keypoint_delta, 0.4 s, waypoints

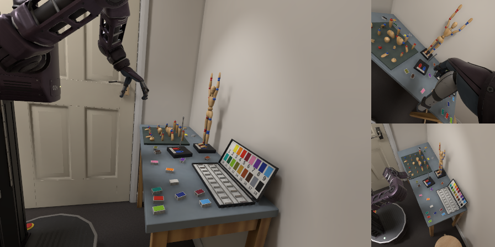R -206 76 722, 0 100 0, 93 0 37, 79, tips 13 -10 103, 16 89 104, 3 73 104, -11 78 103, -23 83 88. Base. Camera 345, 3 22 97, 99 -12 0

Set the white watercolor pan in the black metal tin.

R500500500517500506483500492i498500500m502463461r502455456l505450463
